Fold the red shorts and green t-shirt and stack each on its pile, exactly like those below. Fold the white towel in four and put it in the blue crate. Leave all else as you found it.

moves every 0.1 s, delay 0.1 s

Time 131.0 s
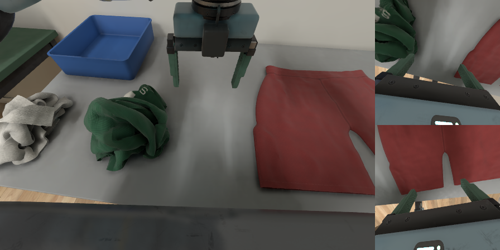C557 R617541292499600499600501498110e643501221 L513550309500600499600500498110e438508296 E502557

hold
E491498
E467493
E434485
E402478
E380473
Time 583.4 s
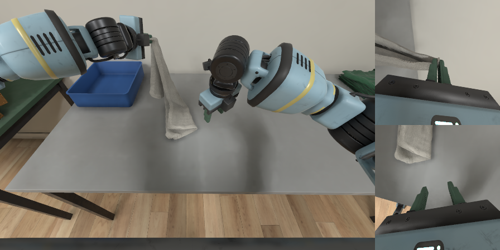C548 R524586336501597523579485560050e595552296 L468546397523531592508405529004e402527289 E500549

R487508501503488493500
R487509501503488493500
R486508501504488493500
R487508501504488493500e488496503
R487509501504488493500e488496503
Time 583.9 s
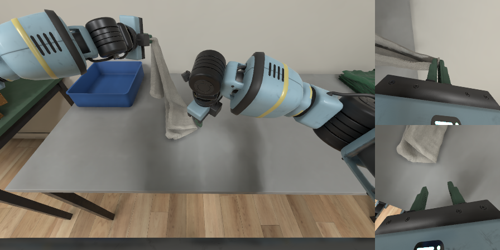C548 R517590337508595531560471574050e587551298 L468546397523531592508405529004e402527289 E500549

R487509501504488494500
R487510502505488494497
R487509503506488496497
R487510503507488497500
R487510504508488498500
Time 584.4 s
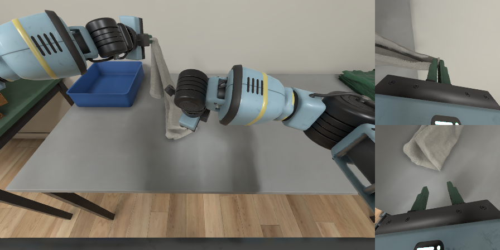C548 R510595338509590543538458582047e581551300 L468546397524530592508405529004e403528290 E500549

R487510505508488498500
R488511506507489498500
R488511506507489498500
R489511507508489498500
R489511507507489498500
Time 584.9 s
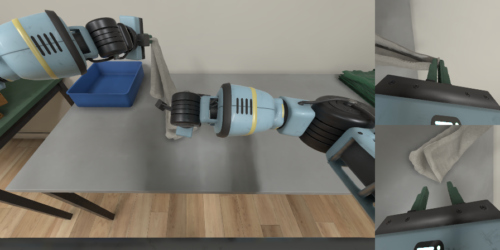C548 R503601341501583556518444581047e579553300 L468546397524530592508405529004e403528290 E500549

R489511507507490498500
R490510507507490498500
R491510507506490498500
R491510507506491498500e497501500
R491510507506492498500
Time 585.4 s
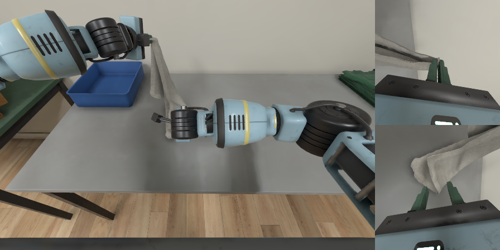C548 R497607345492575566500434575047e578556299 L468546397524530592508405529004e402528290 E500549

R492509507505492498500
R493509505504492499500
R494507505505493499500
R495507505504494499500
R495507504503495499500
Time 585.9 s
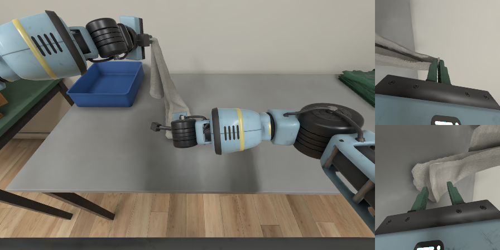C548 R493612348485568571487427567047e577558299 L468546397524531592508405529004e402528290 E500549

R497504502502497499500
hold
hold
hold
R502499500502501501504
R504499500505501501511
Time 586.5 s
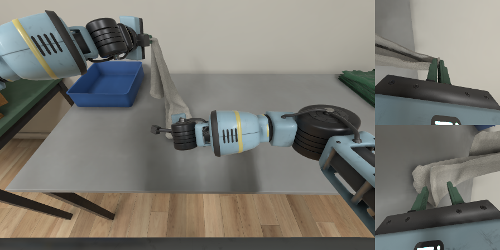C548 R492614349482567572484426565047e576559299 L468546397524530592508405529004e402528290 E500549

R505500500507502501500
R505499501508503501509
R504499500508503502500
R504499500509503502507
R504500502509503502500
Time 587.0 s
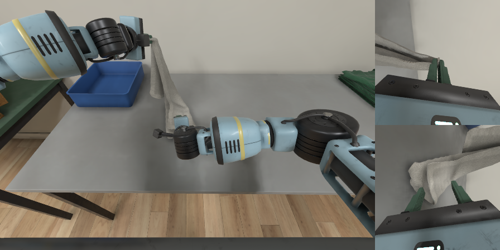C548 R494613349484557581489418556067e578562298 L468546397524530592508405529004e403528290 E500549

R503500503509504501506
R503501504509504501500e494506499
R502502506508504501500
R502501508505503501500
R501501510502501500500
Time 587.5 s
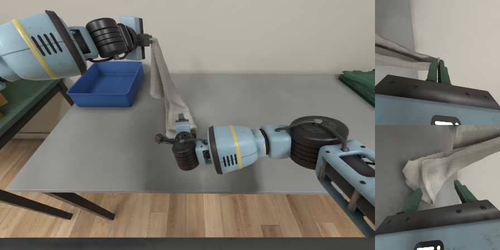C548 R496614352489541590496409541080e575566297 L468546397523531592508405529004e403528290 E500549

R500500512
R499500513
R499500513
R498500511
R497499507
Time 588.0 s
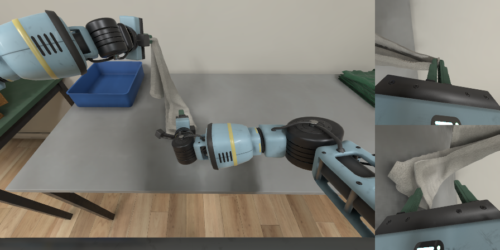C548 R496614358489541591495409540080e574566297 L468546397523530592508405529004e403528290 E500549

R494499503
R492499501
R490500501
R490499502
R489499502e489497502
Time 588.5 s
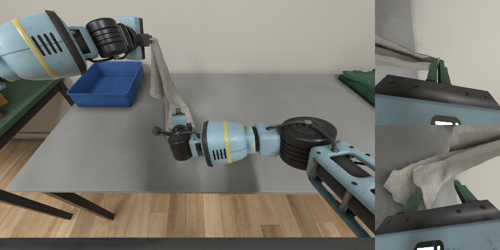C548 R492613360489541591496409540080e570566297 L468546397523530592508405529004e403528290 E500549

R489498502
R489498502
R489497502
R491498502
R491498501
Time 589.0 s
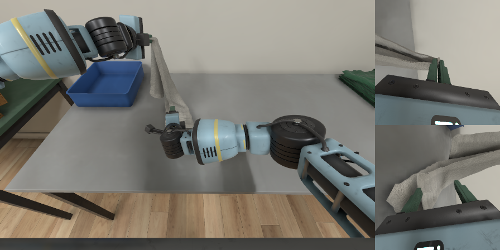C548 R486612361489541591496409540080e564565297 L468545397524530592508405529004e402527289 E500549

R493499501
hold
hold
hold
R500498496499500500500
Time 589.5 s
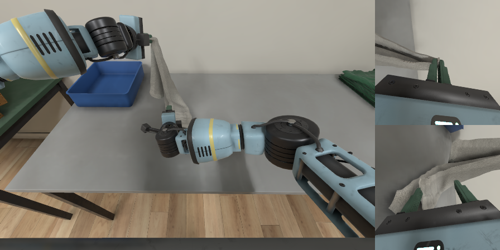C548 R483611361489541591495409540080e562565297 L468545397524530592508405529004e402527289 E500549

R500497491498500500497
R500496490497500500500
R500495492496501500496
R500494493494503501500
R501494495492505502500
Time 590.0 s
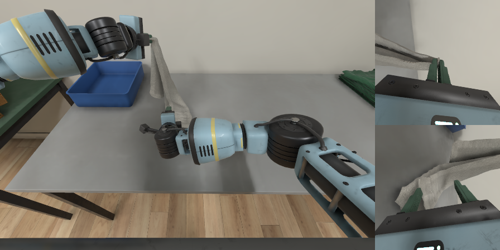C548 R483610357490545589496411544080e563564298 L468545397524530592508405529004e402527289 E500549

R501492495490505503500
R502491495489506503495e499491502
R503491496489506503500e498490502
R503491496489506503500
R503492496488507504500
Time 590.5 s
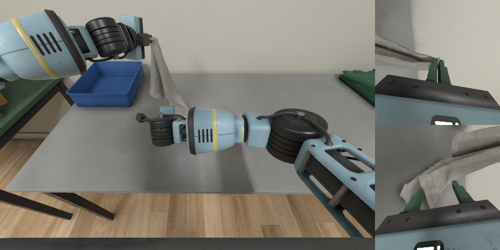C548 R484606355496560580505420560071e562561299 L468546397523530592508405529004e402528290 E500549

R502493496488507504496
R502494496488507503500
R503497497488507504497
R503500498489508507500
R502502499490510510500
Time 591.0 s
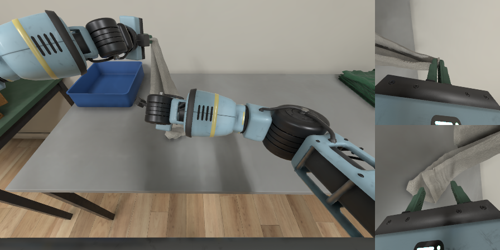C548 R486602353501577564519437575064e561559299 L468546397524530592508405529004e403528290 E500549

R502502499491511511500
R502502500491512511495
R501502500491511511500
R501503501491510511500
R501503501492510510500
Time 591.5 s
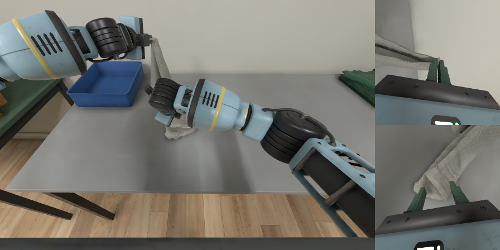C548 R487603352496587549546458579059e561562298 L468546397524530592508405529004e403528290 E500549

R501504501492509509497
R500503502493508509500
R501504502494508508500
R501504502494507507500
R500503502495506506500
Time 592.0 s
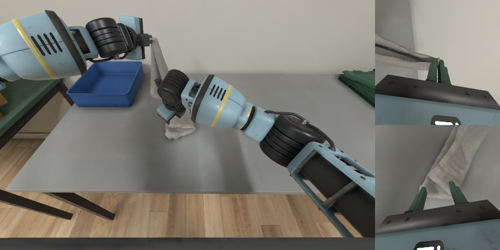C548 R487605353488592537564479574056e562565297 L468546397524530592508405529004e402528290 E500549

R500501501
hold
R500500500500500500500
hold
R499501500
R496501503499502500500
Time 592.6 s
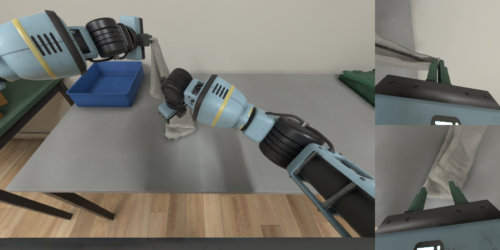C548 R487606354484593533569486571056e562566297 L468546397524530592508405529004e402528290 E500549

R493502506498504501500
R491504507498506501500
R490508507498507501500
R491510507497507501500
R492512507497508501500
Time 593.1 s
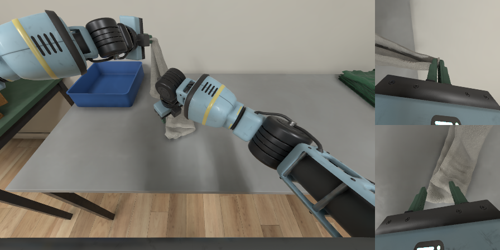C548 R483609357486594531576490564056e555565297 L468546397523531592508405530004e403528290 E500549

R493514505497508501500
R496516503497508501500
R498517502498505501500
R499518500499503501500
R500518500
